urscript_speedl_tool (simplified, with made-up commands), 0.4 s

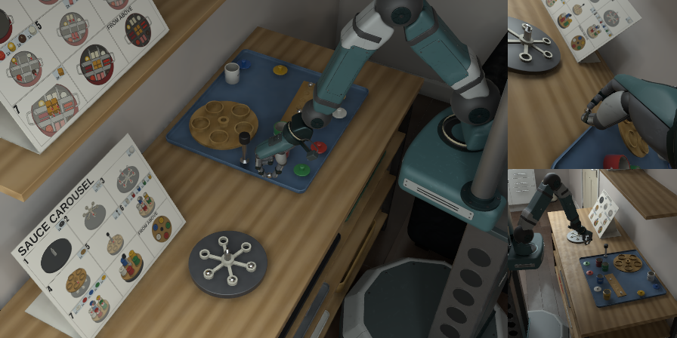R 45 1373 1283, 1 100 1, -100 0 5, 4, tips 15 34 124, 15 61 125, 7 45 65. Base. Camera 1473, 0 73 69, 100 0 0

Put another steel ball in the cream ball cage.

speedl(in_tool([0.224, 0.065, 0.026, 0.00, -0.02, -0.43]), a=5)
rq_move(255)
set_thumb([0.000, 0.000, 0.000])
set_index([0.000, 0.000, 0.000])
set_middle([0.000, 0.000, 0.000])
set_base([0.000, 0.000, 0.000])
